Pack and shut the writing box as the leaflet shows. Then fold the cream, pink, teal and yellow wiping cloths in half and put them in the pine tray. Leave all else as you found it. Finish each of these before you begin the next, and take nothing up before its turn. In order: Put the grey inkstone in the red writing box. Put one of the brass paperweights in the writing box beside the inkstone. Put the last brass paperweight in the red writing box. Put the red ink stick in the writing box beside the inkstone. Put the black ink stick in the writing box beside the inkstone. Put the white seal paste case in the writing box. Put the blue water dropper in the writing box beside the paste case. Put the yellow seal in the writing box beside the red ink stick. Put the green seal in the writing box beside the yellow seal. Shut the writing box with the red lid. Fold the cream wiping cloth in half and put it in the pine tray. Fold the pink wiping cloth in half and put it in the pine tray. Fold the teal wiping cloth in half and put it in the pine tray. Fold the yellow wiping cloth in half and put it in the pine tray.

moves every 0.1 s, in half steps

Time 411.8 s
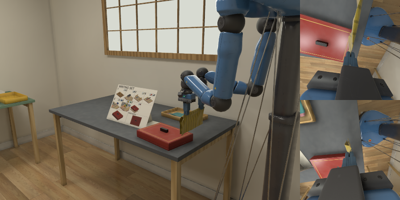C514 R581617646500600500572500431002e653578618 L554617617500600500572500431002e584579545

B512485509
B520475515
B526468519
B531462523
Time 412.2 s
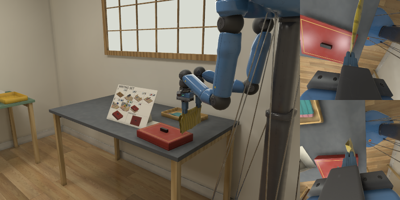C514 R578616654500600501575500434002e652578631 L552616624500600501575501434002e586579555

B534459525
B535458525
B533461524
B529465523
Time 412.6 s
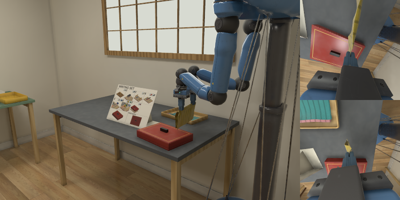C514 R572617676500600499580500440002e648578655 L548617644500600500580500440002e588579575

B524471520
B519478514
B511487508
B504495503
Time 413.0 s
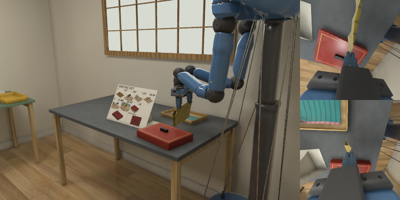C514 R568617685500600499582499443002e644578669 L546617652500600500582500443002e588579586

hold
hold
hold
hold
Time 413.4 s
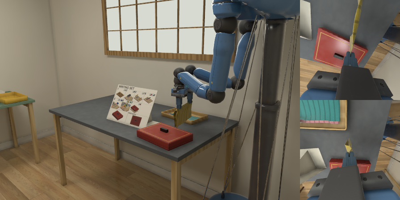C514 R569616683500600500582500443002e644578669 L546617650500600501582501443002e588579586

hold
hold
hold
hold
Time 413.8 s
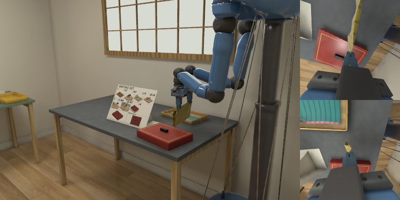C514 R569617684500600500582500443002e644578669 L546617651500600500582500443002e588579586

hold
hold
hold
hold
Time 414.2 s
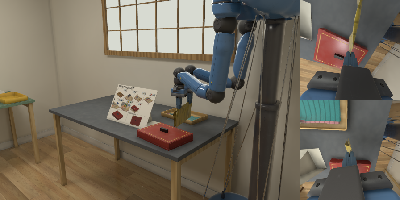C514 R569616684500600500582500443002e644578669 L546617651500600500582500443002e588579586

hold
hold
hold
R501498506500496500500 L504498504499496498500
